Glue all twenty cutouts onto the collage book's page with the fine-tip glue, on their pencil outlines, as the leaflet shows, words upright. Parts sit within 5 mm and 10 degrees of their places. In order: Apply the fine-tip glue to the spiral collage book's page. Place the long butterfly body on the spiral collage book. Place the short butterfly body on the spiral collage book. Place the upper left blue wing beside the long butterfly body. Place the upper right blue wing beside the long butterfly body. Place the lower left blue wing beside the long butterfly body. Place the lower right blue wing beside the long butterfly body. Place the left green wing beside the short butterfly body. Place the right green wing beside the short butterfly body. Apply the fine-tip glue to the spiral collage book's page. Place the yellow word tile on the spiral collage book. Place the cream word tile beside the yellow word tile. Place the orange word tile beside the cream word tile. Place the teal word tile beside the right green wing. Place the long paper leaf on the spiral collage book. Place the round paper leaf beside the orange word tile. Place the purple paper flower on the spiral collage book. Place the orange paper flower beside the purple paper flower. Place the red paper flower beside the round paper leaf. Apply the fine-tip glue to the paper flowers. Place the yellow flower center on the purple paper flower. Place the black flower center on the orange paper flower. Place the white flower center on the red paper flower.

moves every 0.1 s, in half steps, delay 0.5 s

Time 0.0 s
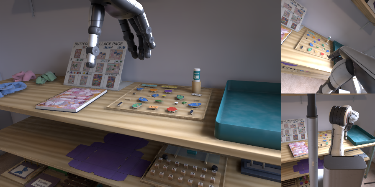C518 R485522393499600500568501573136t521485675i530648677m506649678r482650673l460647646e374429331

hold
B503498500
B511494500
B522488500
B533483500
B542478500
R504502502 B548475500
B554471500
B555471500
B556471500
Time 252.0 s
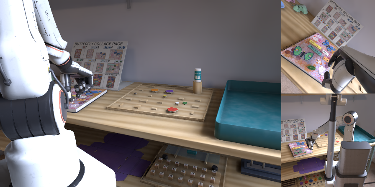C518 R430579472499600500529500596011t525543655i525590657m509562605r486557594l470556585e443454356

R590498498500538496500
R586498496501538498500
R588496497501538498500
R586496496499538497500
R585498498499536497500
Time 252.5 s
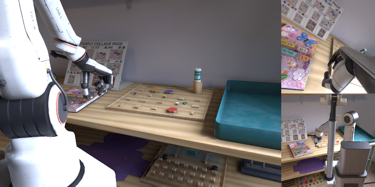C518 R453577471499600500560501580011t525543655i525590657m509562605r486557594l470556585e444454356

R585500498500536496500
R588500497499538497500
R588498497499538497500
R585498498499538497500
R588500497500538496500
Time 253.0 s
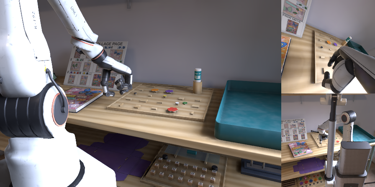C518 R477576471498600500584501554011t525543655i525590657m509562605r486557594l470556585e444455362

R588502497500538496500
R588502497499538497500
R585502498499536497500
R585502498499536497500
R586502496499538497500
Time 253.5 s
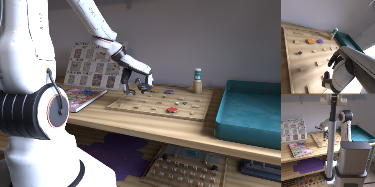C518 R500576470498600501598501521011t525543655i525590657m509562605r486557594l470556585e448456373

R586502496499538497500
R583504497499536497500
R576506498499532497500
R563506497499528497500
R545504497501520498500
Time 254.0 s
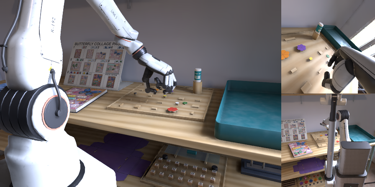C518 R523577470499600501599501486011t525543655i525590657m509562605r486557594l470556585e456461386

R526504498501510498500
R514504499499504497500
R505502498499502497500
hold
hold
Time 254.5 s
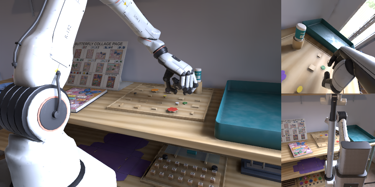C518 R544578469499600500590501456011t525543655i525590657m509562605r486557594l470556585e467469398

hold
hold
R499498497
R497498496
hold
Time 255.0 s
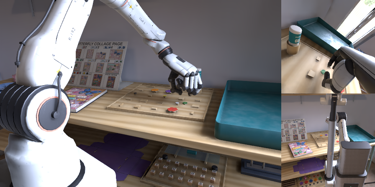C518 R548579469500600500587500451011t525543655i525590657m509562605r486557594l470556585e470471400

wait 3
R501504498
R502508501502502501500
R502510501
R503510499
R501510498
R501510498
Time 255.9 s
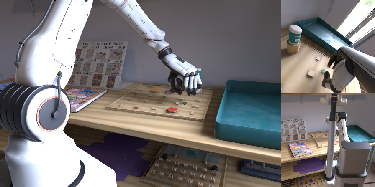C518 R548579469501600500587499451011t525543655i525590657m509562605r486557594l470556585e469471400

R501508498500500500500
R501508498
R500508500
R498510499
R499510497
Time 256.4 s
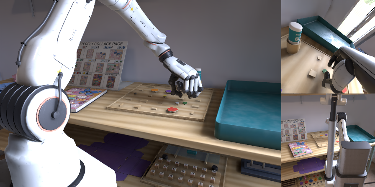C518 R549583470500600500587500450011t525543655i525590657m509562605r486557594l470556585e470472401

R499510497
R501510498
R501508498
R499506497
R499504497
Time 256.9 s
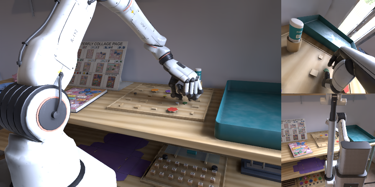C518 R549586470500600500587500450011t525543655i525590657m509562605r486557594l470556585e471473402

R498504499
R499504497
R499504497
R499498497
Ri499501500
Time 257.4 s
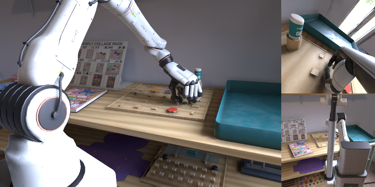C518 R549588470500600500587500450011t525543655i525590657m509562605r486557594l470556585e472474403

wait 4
Rt500503500i500498500
Rt500506500i501495500
R501496498
Ri501495500
Rt499502500i500495500
Rt500497500i499500500
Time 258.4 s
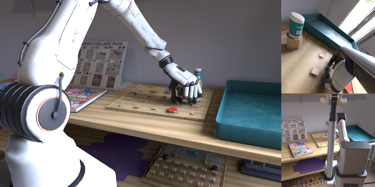C518 R549589470500600500587500450012t525543655i525590656m509562605r486557594l470556585e472474403

Rt500500499i500498499m500500499r500500499l500500499
Rt501503497i501497497m500499495r500500496l500500496
Rt500505498i501494498l501500496
Rm500500495r500500496l501501496
Rm500500495r500500496l501501496
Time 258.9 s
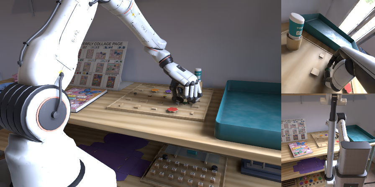C518 R549589470500600500587500450004t524548655i525585657m509562605r486557594l470556585e472474403

Rt501505498r500500496
Ri501496498m500500496r500501496l500501497
Rm500500496r500501496l500501497
hold
Rm500500496r499501496l500501497
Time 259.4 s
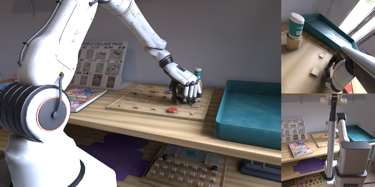C518 R549589470500600500587500450004t524547655i526584657m509561599r486557589l470557580e472474403

R499486497
R496472498m500501497r499501497l500501498
R479462500500496500500
R457460504499492502500m500502499r500502499
R429468505500486500500
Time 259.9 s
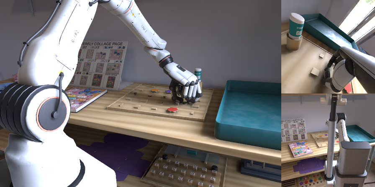C518 R549589470500600500587500450004t524547655i526584657m509561593r486558583l470558575e472474403

R408476507500482500500
R394482507500480500500
R392486508499478502500
R393490509499478502500
R391492510499478502500
